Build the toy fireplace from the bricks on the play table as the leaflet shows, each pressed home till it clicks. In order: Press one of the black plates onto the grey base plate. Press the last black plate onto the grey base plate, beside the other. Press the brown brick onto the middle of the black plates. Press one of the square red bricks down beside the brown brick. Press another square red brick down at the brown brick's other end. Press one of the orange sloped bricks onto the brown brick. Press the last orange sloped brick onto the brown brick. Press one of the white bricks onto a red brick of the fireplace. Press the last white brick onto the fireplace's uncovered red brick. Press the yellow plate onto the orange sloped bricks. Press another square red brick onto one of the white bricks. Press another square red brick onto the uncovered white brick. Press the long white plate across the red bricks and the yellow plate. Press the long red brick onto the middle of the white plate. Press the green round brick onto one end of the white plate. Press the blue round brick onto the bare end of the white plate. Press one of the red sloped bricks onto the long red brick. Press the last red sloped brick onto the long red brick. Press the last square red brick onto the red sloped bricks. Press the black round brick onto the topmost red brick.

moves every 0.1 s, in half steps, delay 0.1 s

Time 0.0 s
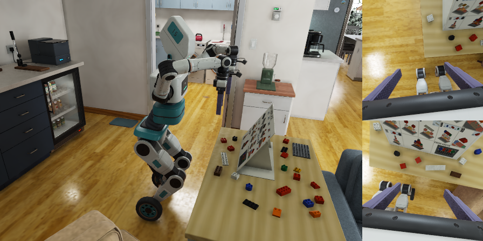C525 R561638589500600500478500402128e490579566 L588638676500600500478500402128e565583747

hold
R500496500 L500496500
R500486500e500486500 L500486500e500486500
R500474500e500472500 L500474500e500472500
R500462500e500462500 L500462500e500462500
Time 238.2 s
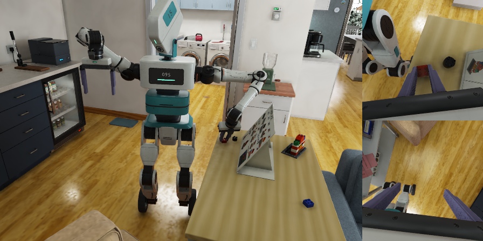C525 R405610562500600500400500506128e372550629 L578702620492587550599500516030e624604635

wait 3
L503470499499504502500
L504436500497506501500
L507412500498510499500
L508400498500514500500
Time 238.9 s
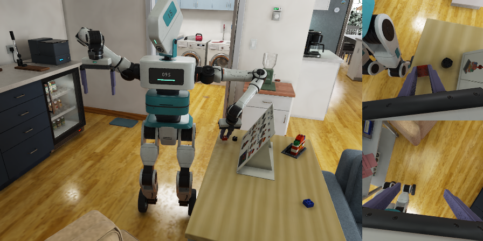C525 R406610562500600500400500506128e372550629 L578693620494587548599500513030e624599641

L513396498499514502500
L520396498500514500500e499486539
L527396498500516500500e498496534
L533400496500516500500
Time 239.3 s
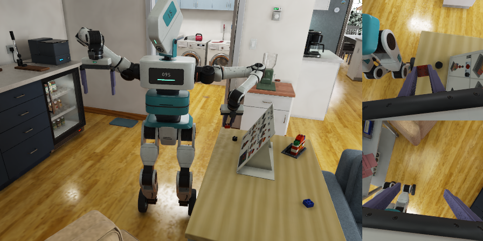C525 R405610562500600500400500506128e372550629 L581673619498588547600500503030e624596648

L540404496500514500500
L550406495500514500500e493474519
L557414495502514501500e488440523
L565422493503516499500e480416521
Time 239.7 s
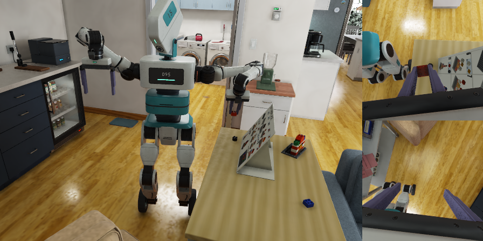C525 R406610562500600500400500506128e372550629 L591650618504589545600501491030e622589655

L576430490501516498500e474414524
L586438489498516499500e472428523
L593452489498514499500e471436517
L601466489501514498500e470436507
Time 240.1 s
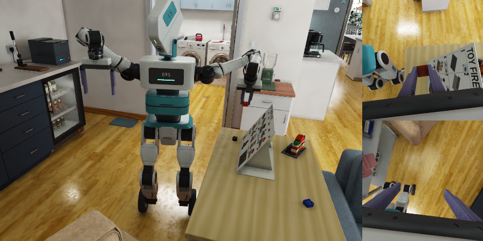C525 R405610562500600500400500506128e372550629 L606636616508589545598501481030e618576659

L604476486499516497500e470438496
L605482485499516497500e472440485
L605486485499516497500e474446473
L606490483499516497500e478456463
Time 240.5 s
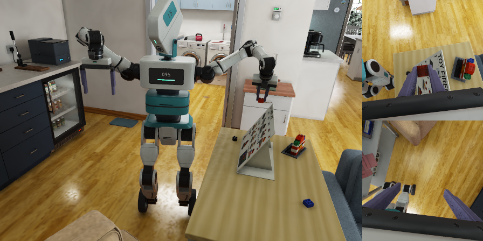C525 R406610562500600500400500506128e372550629 L631630613514589544595501469030e610559656

L609496479499516497500e496484460
L608502477499516497500e515514460
L605514473501516498500e523530458
L601524468501516498500
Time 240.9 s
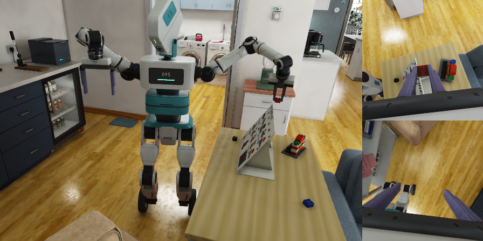C525 R405610562500600500400500506128e372550629 L654629608519589542591500458030e612560647

L596536462499516497500
L589550461500516496500
L577566462502516497500
L565580467501516498500
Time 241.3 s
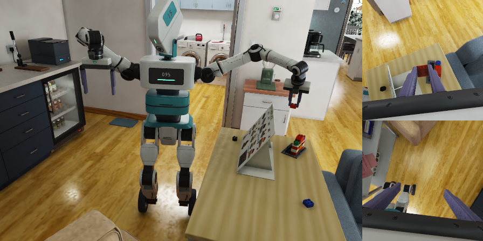C525 R405610562500600500400500506128e372550629 L672635601524588540586500449030e616568637

L552594473501516498500
L540600480502516497500
L527602486502514497500
L518598490499512497500
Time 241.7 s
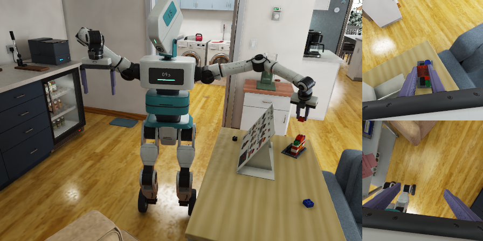C525 R406610562500600500400500506128e372550629 L684656595530587539579501438030e620583627

L509578496498510499500
L504554498500508500500
L501530498
hold
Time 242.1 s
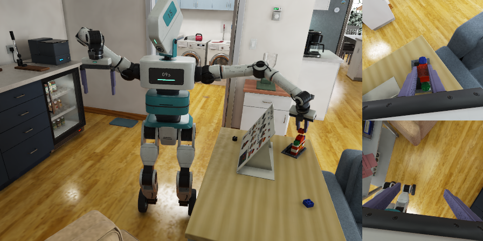C525 R406610562500600500400500506128e372550629 L686670594533587538575500433030e621588626

hold
hold
L500508500500502500500
L500514500501502498500
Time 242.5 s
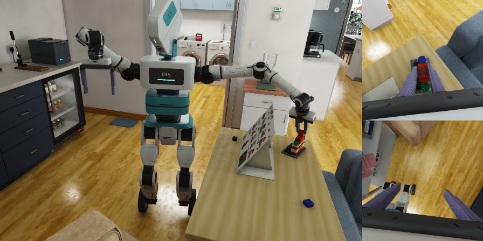C525 R405610562500600500400500506128e372550629 L686672594533587537574500433030e621589626

L499514502
L500510500
hold
hold
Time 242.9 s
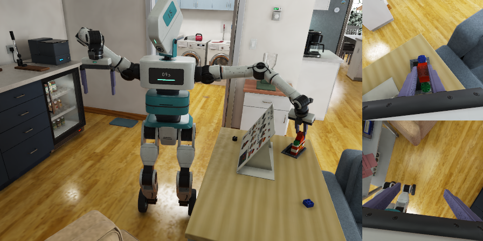C525 R405610562500600500400500506128e372550629 L686674594534586537574500432030e621590626

hold
L500514500
L500524500
L500530500
